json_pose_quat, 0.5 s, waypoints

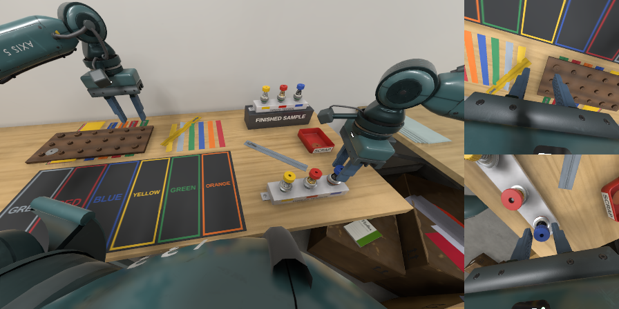R 417 -178 82, 0 -2 -100, 100 2 0, 36. L 417 404 143, 1 -1 -100, -42 91 -1, 43. Base. Head 15 45. Camera 108 21 384, 68 18 -71, 26 -97 0
{"right": {"position": [0.417, -0.178, 0.082], "rotation": [0.007, 0.701, 0.713, -0.005], "gripper": 0.036}, "left": {"position": [0.417, 0.404, 0.143], "rotation": [0.003, -0.217, 0.976, -0.005], "gripper": 0.043}, "base": [0.000, 0.000, 0.000], "head": [0.261, 0.785]}

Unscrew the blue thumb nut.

{"right": {"position": [0.416, -0.178, 0.082], "rotation": [0.007, 0.701, 0.713, -0.006], "gripper": 0.000}, "left": {"position": [0.417, 0.404, 0.142]}}
